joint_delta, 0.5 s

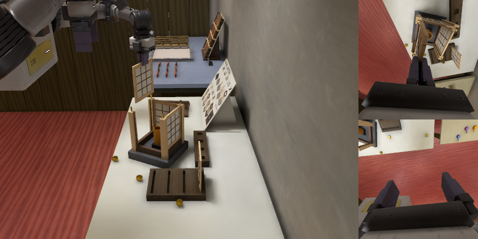R joints 110 57 -74 134 121 -105 77, 319 -227 642, 0 0 -100, 9 -100 0, 94. L joints 76 68 -80 130 84 -91 -56, 390 298 427, 0 0 -100, 89 -46 0, 5. Torso joints 523. Base. Camera 577 -1088 854, -3 89 -45, 100 2 -2

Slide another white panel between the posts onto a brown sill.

L469499486522467522522495 B500500500
